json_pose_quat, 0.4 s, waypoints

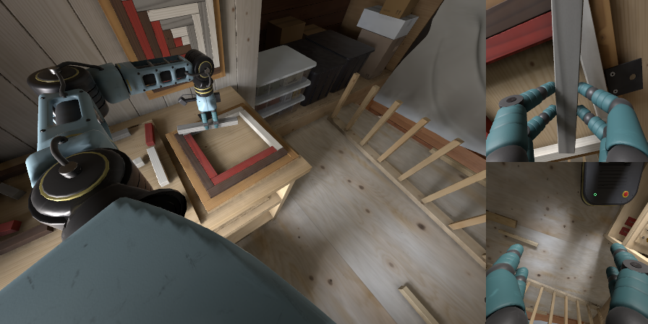R 310 -350 210, 0 0 -100, 0 100 0, 112, tips 19 -66 131, 19 66 131, -19 66 131, -19 -66 131. L 439 465 82, 0 0 -100, 62 78 0, 24, tips 18 20 130, 19 -20 130, -19 -20 130, -19 20 131. Base. Head 38 55. Camera 109 45 552, 45 35 -82, 61 -79 0
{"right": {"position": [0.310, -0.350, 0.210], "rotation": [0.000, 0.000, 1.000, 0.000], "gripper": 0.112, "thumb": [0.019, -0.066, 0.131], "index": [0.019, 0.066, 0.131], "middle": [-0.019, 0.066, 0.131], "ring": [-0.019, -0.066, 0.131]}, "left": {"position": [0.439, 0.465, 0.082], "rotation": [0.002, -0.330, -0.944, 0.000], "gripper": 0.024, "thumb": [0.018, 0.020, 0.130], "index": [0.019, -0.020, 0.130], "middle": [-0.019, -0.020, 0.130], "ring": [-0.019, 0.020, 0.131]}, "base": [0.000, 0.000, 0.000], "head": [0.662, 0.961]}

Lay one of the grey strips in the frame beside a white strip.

{"left": {"position": [0.476, 0.453, 0.077], "rotation": [0.000, -0.184, -0.983, -0.002], "gripper": 0.010, "thumb": [0.018, 0.009, 0.127], "index": [0.019, -0.003, 0.124], "middle": [-0.019, -0.001, 0.123], "ring": [-0.019, 0.002, 0.124]}, "head": [0.660, 0.960]}
